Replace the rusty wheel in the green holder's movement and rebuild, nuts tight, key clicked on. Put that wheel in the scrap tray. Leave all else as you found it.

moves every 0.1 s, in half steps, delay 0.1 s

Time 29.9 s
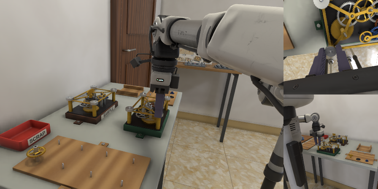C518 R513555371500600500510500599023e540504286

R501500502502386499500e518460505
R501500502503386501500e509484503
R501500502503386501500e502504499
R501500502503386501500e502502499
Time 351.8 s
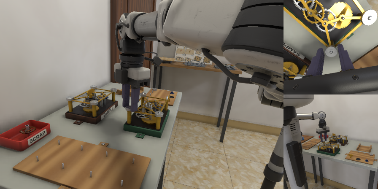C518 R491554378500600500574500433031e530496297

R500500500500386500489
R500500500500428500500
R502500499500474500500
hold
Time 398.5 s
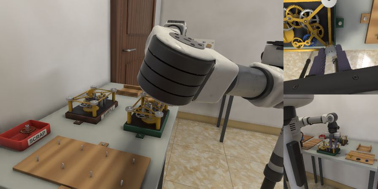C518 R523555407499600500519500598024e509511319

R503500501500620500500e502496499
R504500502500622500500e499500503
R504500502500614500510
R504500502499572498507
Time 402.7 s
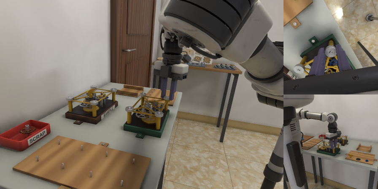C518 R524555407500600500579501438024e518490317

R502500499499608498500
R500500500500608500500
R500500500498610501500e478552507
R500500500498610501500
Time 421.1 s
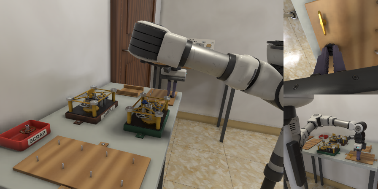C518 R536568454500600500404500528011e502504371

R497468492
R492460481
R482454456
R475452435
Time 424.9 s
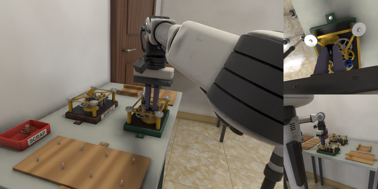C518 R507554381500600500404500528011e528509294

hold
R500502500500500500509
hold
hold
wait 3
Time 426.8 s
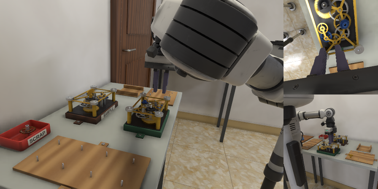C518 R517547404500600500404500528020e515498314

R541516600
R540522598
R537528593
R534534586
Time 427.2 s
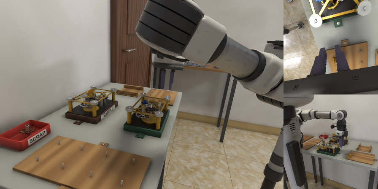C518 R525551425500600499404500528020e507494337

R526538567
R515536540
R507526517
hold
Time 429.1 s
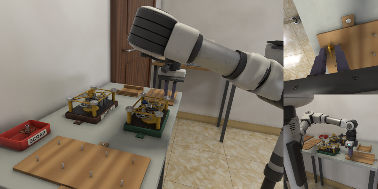C518 R531566440500600500404500528014e503498355

hold
hold
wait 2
R500494500
R500490500
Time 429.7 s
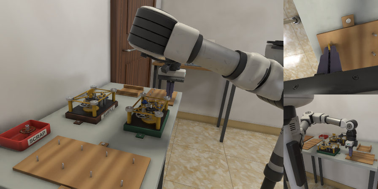C518 R531566440500600500404500528002e503498355

R500484500
R499480498
R497470492
R494460485
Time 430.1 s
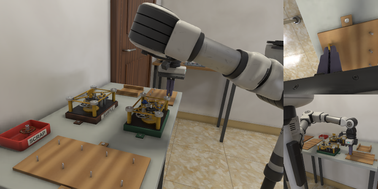C518 R531562440500600500404500528002e503497355

R485454464
R477450441
R470454424
R466460417
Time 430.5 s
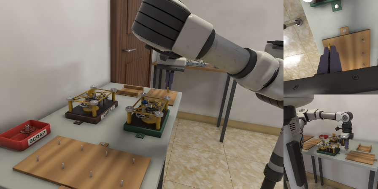C518 R527552430500600501404500528002e505493345

R464468411
R463474409
R464478408
R463482409
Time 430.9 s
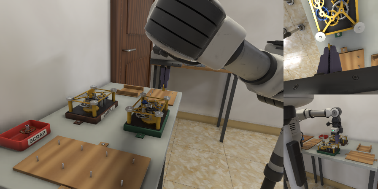C518 R520545411500600501404500528002e511494324

R463486409
R463490409
R465496413
R469502422e549514440
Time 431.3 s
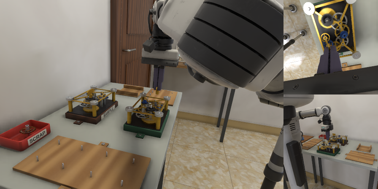C518 R512542392500600501404500528002e521499305

R477508445e546492457
R486512466e530488477
R493510486
R498504497
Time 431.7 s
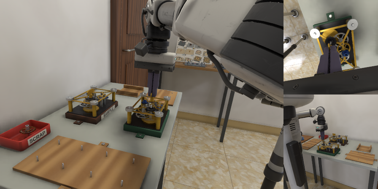C518 R508544381500600500404500528002e530500295

hold
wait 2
R500502500
R500508500
R500512500
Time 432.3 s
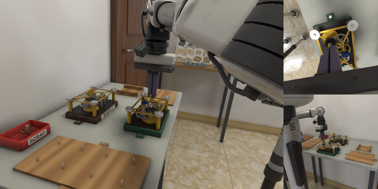C518 R507545381500600500404500528002e530500295

R500512500
R500510500
R500510500
R500510500
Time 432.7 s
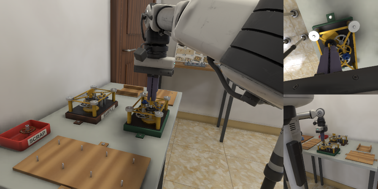C518 R507547381500600500404500528002e530501295

R500510500
R500512500
R500512500
R500508500
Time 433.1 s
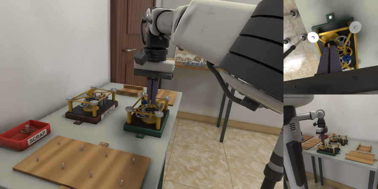C518 R507549381500600500404500528002e530502295

hold
hold
R500502500
R500498500
hold
R500496500
hold
hold
hold
R500500500
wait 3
R500500500500500500516
hold
hold
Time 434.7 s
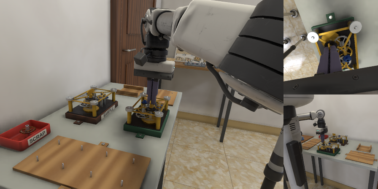C518 R507550381500600500404500528002e530502295

hold
hold
hold
R500496500
R500490500
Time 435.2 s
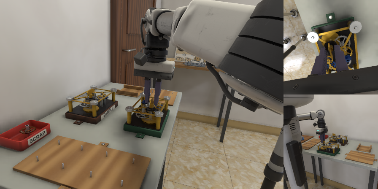C518 R507550381500600500404500528018e530502295

R500482500
R500476500
R502468503500500500540
R506460513500500500540
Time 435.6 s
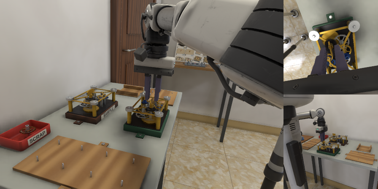C518 R507546381500600500404500528018e530501295

R512452528500500500540
R518442544500500500540
R524438554500498500540
R528440559500498500531
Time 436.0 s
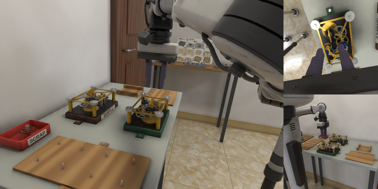C518 R510536387500600500404500528039e528494300

R524452554500500500500
R517474539
R510492525
hold
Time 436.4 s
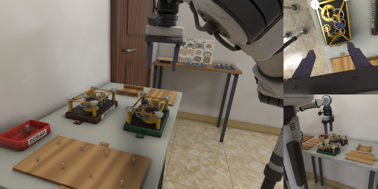C518 R515526397500600500404500528070e524486310

hold
hold
R500500500
hold
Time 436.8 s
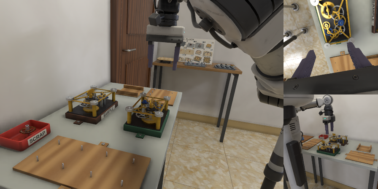C518 R515526399500600500404500528070e524485311

hold
hold
hold
hold
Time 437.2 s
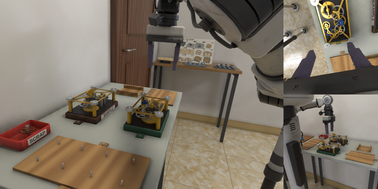C518 R515526399500600500404500528070e524485311

hold
hold
hold
hold
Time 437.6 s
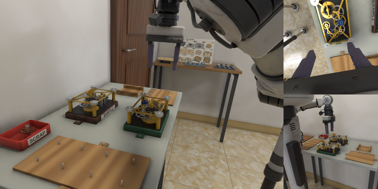C518 R515526399500600500404500528070e524485311

done
